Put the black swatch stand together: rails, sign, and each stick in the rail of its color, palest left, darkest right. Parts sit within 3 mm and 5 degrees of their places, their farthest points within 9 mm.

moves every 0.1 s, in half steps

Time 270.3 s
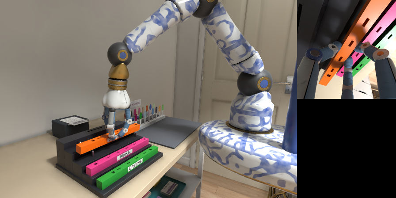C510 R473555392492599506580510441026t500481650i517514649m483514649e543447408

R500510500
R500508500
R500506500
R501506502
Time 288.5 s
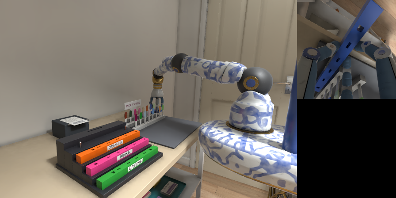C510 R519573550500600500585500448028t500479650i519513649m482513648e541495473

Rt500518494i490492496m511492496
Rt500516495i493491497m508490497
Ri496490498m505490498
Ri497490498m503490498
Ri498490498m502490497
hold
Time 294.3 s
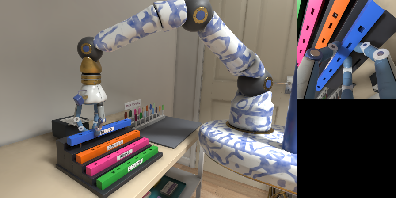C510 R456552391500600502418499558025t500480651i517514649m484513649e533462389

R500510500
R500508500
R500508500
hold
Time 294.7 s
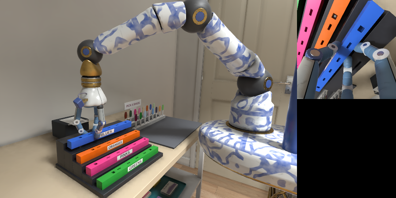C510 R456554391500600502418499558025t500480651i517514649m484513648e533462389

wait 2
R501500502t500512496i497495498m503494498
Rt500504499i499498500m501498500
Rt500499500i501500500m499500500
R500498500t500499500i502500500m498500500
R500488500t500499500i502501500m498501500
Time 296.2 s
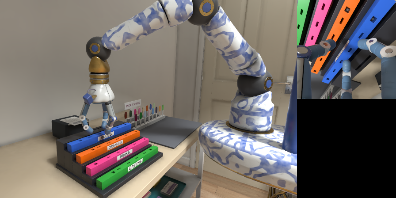C510 R462552393501600502419499558046t500469647i527516647m473516647e537457389

R500522500m501499500
hold
R500504500
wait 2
R501492502t500501500i499499500m501499500
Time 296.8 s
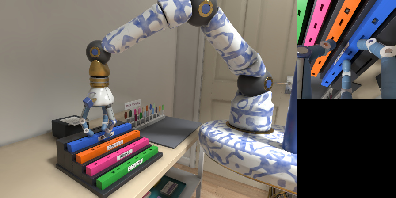C510 R462554393500600502419499558044t500470647i526515647m474515647e537458389

R503480507t500508498i491495497m509494497
R504468528t500517494i480488491m520488491
R507464553500498500500t500525489i471483483m529483483
R509466586t500500501i501500501m500500501
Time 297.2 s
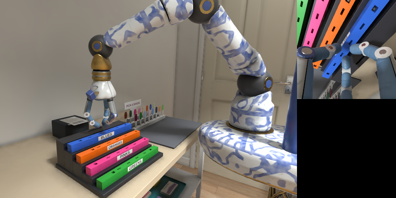C510 R463548398500600502419499558007t500486641i509505639m491505639e538454392

R512472611t500488505i514508507m486508507e509478541
R514478623
R515482625i509506504
R516486627500498500500
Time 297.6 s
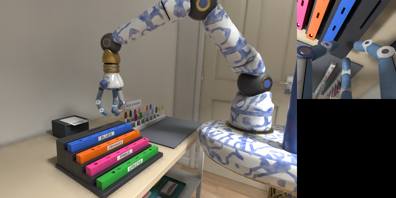C510 R467544423500600502418499558034t500474646i522512646m479512646e540450402

R516486627t500501500
R516488627t500500501
R515488625t500500501
R515490625500498500500t500499500
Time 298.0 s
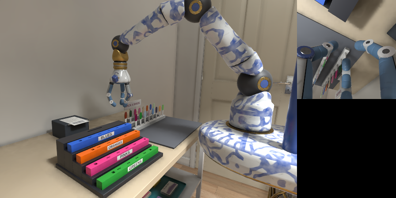C510 R472541449500600501418500557035t500474647i522513646m478512646e540450414

R516490627
R516492627
R516494627500500500500
R516494627e484532564
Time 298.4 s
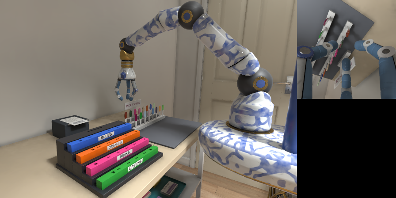C510 R476539475501600500417500556036t500474647i522513646m478512646e538453428

R516496627e484538566
R514502623501498502500
R513508615
R511516592
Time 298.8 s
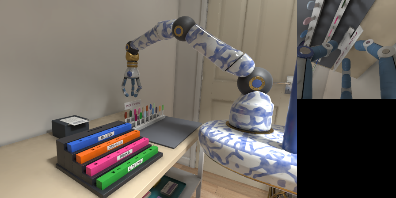C510 R480539501500600500417500555036t500474647i522513646m478512646e536463444

R508524561
R503528531
R502526510
R500516500
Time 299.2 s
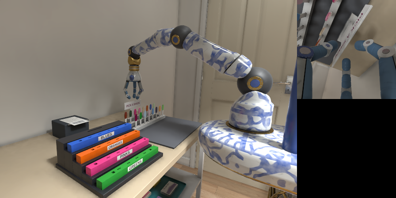C510 R482545510500600500417500555036t500474647i522513646m478512646e535468450

hold
hold
hold
R499512503t500505500i496498500m504498500
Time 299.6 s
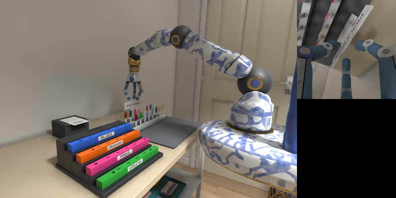C510 R482546510500600500417500555036t500474647i522513646m478512646e535468450

R498526505
R497534503t500505500i496498500
R498534501t500505500i496498500m504498500
R500526500t500505500i496498500m504498500
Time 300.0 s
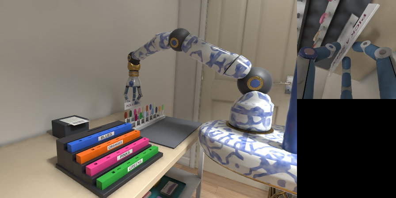C510 R481553510500600500417500555024t500480647i518510647m482510646e534471451

R500516500t500505500i496498500
R500506500t500505500i496498500m504498500
Rt500505500i496497500m504498500
Rt500505500i496497500m504498500
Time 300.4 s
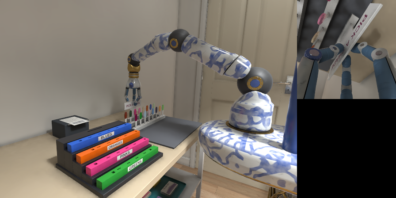C510 R481554510500600500417500555013t500487647i513508647m486508646e534472451

Rt500505500i496497500m504498500
Rt500505500i495498500m504498500
Rt500500499i499500500m504498500
Rm504497500
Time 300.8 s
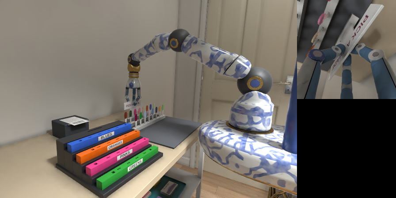C510 R481554510500600500417500555008t500489647i510507647m490507647e534471451

R500498500m505496499
R500488500t500502499i498498499m501498499
R500474500t500511495i488493493m509494493
R500454494t500518491i479487486m518489487
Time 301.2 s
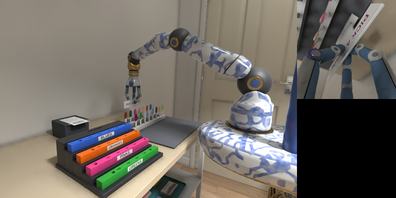C510 R481551510500600500417500555002t500489646i507505645m494505645e534471451

R496438484t500522487i476485481m523485481
R491432459t500520488
R485436433i479486483m522486482
R480446407499502498500
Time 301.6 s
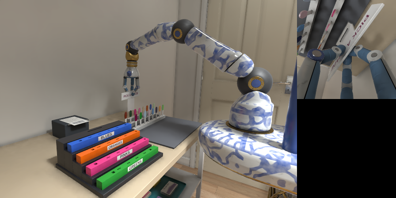C510 R478537500500600500417499556000t500490646i505505645m494505645e536463445

R477456393e504460430
R474466386
R473472384500502500500
R473476384
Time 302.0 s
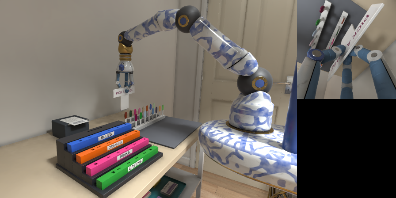C510 R472530476500600501418499557000t500490646i505505645m494505645e537455430

R473478384497502499500
R475482383497502499500
R475484383
R474486381500502500500
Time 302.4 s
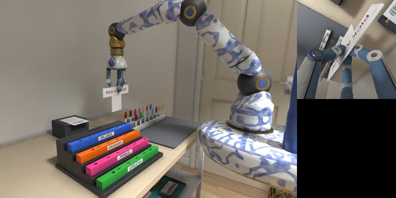C510 R465526452500600500418500558000t500490646i505505645m495505645e538451419

R472486382
R472490382498502501500e495506448
R474492381497502499500
R473496384
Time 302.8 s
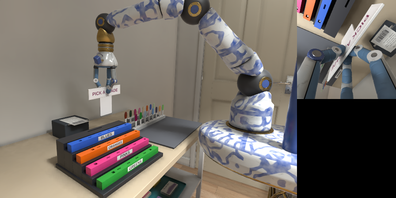C510 R459525427501600500419500559000t500490646i505505645m495505645e537452408

R476500391500502500500
R481510411
R486518435498502501500
R491524465
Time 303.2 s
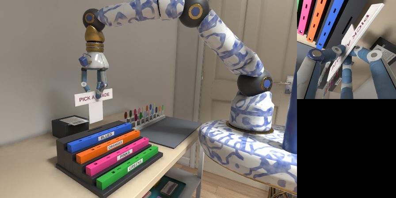C510 R454527410500600500420500560000t500490646i505505645m495505645e535456400

R497522486
R501514497
hold
hold
hold
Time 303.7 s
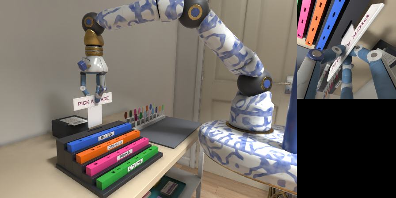C510 R454530409500600500420500560000t500491646i505505645m495505645e534457400

R500502500498498501500
R501506502494498500500
R501508502489498500500
R501510502
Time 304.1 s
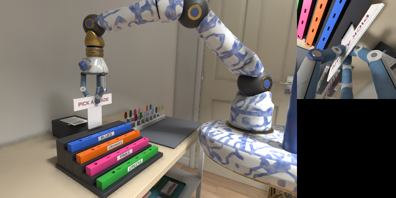C510 R454531409500600496420502559000t500491646i505505645m495505645e534457401

R501512502
R500512500
R500510500
R500500500
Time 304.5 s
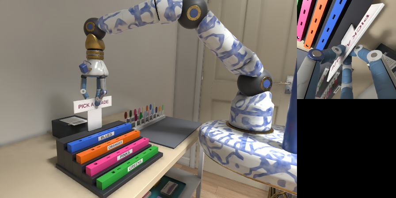C510 R454533409500600495419503559000t500491646i505505645m495505645e534457402

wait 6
R500498500
R500494500
R500492500
hold
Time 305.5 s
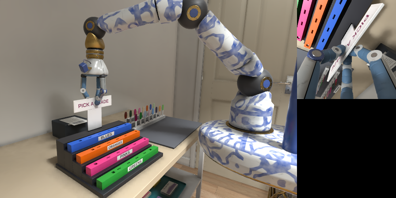C510 R454532409500600495419503559000t500491646i505505645m495505645e534457402

hold
R500504500
R500510500
R500512500
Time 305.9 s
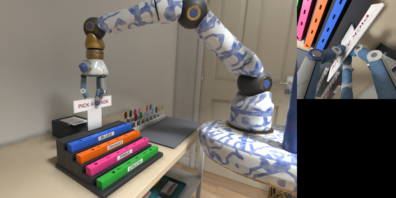C510 R454533409500600495419503559000t500491646i505505645m495505645e534457402

R500500500
hold
R500500500
hold
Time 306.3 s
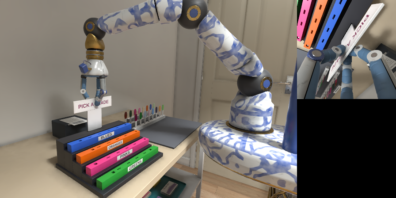C510 R454533409500600495419503559000t500491646i505505645m495505645e534457402

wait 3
R500498500
R500494500
R500492500
R502494499
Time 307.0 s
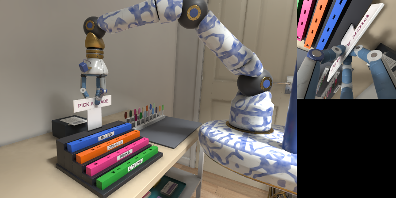C510 R454532409500600495419503559000t500491646i505505645m495505645e534457402

R502500499
R500506500
R500510500
R501510502
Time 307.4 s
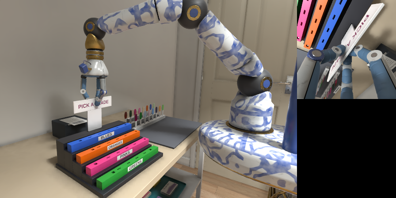C510 R454533409500600495419503559000t500491646i505505645m495505645e534457402

R500498500
hold
R500500500
hold
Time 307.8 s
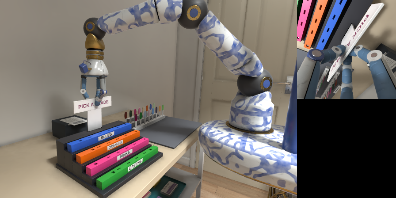C510 R454533409500600495419503559000t500491646i505505645m495505645e534457402

hold
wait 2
R500496500
R500492500
R501492502
